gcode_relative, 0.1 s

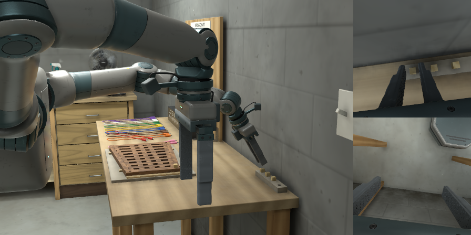R 429 -424 263, 0 0 -100, 0 100 0, 128. L 873 301 68, 49 0 -87, 1 -100 0, 27. Base. Camera 234 -1193 550, 20 96 -19, 98 -21 -1

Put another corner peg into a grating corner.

T1 G91 G1 X-0.3 Y0.3 Z0.3
T2 G91 G1 X-0.1 Y0.4 Z0.0
